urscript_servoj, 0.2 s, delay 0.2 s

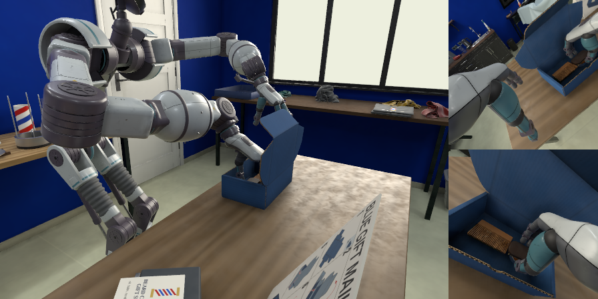R joints 99 50 -91 118 35 -81 91, 692 -169 46, 0 1 -100, 96 -27 0, 49, tips 22 23 153, 30 92 155, 6 92 155. L joints 129 53 -111 117 64 -49 49, 703 131 172, 0 -1 -100, -89 46 0, 119, tips 21 14 152, 30 -130 153, 6 -130 155. Torso joints 439. Base. Camera 853 -1024 461, -27 90 -33, 96 29 1
servoj([1.7243, 0.8763, -1.5832, 2.0665, 0.6110, -1.4100, 1.5822]) # right
rq_move(151) # right
set_thumb([0.022, 0.023, 0.153]) # right
set_index([0.030, 0.092, 0.155]) # right
set_middle([0.006, 0.092, 0.155]) # right
servoj([2.2516, 0.9205, -1.9303, 2.0492, 1.1096, -0.8496, 0.8577]) # left
rq_move(0) # left
set_thumb([0.021, 0.014, 0.152]) # left
set_index([0.030, -0.130, 0.153]) # left
set_middle([0.006, -0.130, 0.155]) # left
set_torso([0.439])
set_base([0.000, 0.000, 0.0000])

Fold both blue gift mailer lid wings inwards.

servoj([1.7736, 0.9111, -1.5605, 2.1364, 0.6714, -1.4430, 1.5505]) # right
rq_move(152) # right
set_thumb([0.021, 0.023, 0.153]) # right
set_index([0.030, 0.092, 0.154]) # right
servoj([2.2643, 0.9457, -1.9526, 2.0490, 1.1360, -0.6940, 0.5732]) # left
rq_move(26) # left
set_thumb([0.021, 0.005, 0.153]) # left
set_index([0.030, -0.116, 0.154]) # left
set_middle([0.006, -0.121, 0.155]) # left
set_torso([0.440])
set_base([0.000, 0.000, 0.0002])
